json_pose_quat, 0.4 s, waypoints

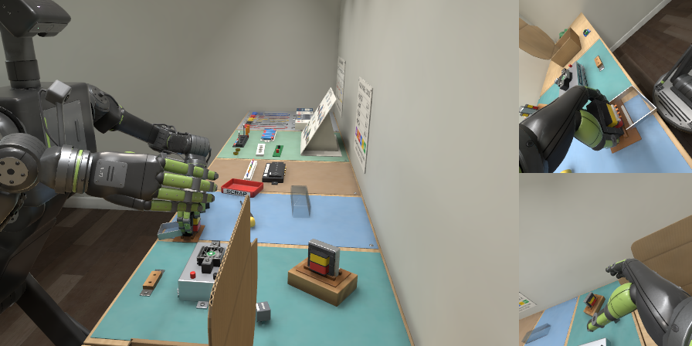R 476 -307 335, 43 80 -41, 90 -42 11, 96, tips 15 -12 123, 21 106 124, 4 106 125, -13 107 122, -28 104 102. L 351 128 36, 4 1 -100, -4 100 1, 59, tips 15 -8 124, 24 -82 125, 7 -82 125, -10 -42 57, -22 -41 52. Base. Camera 665 -892 551, -11 94 -33, 99 11 0
{"right": {"position": [0.476, -0.307, 0.335], "rotation": [0.251, -0.693, -0.474, -0.482], "gripper": 0.096, "thumb": [0.015, -0.012, 0.123], "index": [0.021, 0.106, 0.124], "middle": [0.004, 0.106, 0.125], "ring": [-0.013, 0.107, 0.122], "little": [-0.028, 0.104, 0.102]}, "left": {"position": [0.351, 0.128, 0.036], "rotation": [0.020, -0.020, 1.000, 0.003], "gripper": 0.059, "thumb": [0.015, -0.008, 0.124], "index": [0.024, -0.082, 0.125], "middle": [0.007, -0.082, 0.125], "ring": [-0.010, -0.042, 0.057], "little": [-0.022, -0.041, 0.052]}, "base": [0.000, 0.000, 0.000]}

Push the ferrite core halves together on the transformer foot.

{"left": {"position": [0.349, 0.127, 0.037], "rotation": [0.044, -0.020, 0.999, 0.005], "gripper": 0.044, "thumb": [0.017, -0.041, 0.119], "index": [0.023, -0.064, 0.122], "middle": [0.006, -0.067, 0.121], "ring": [-0.010, -0.043, 0.056], "little": [-0.021, -0.041, 0.052]}}
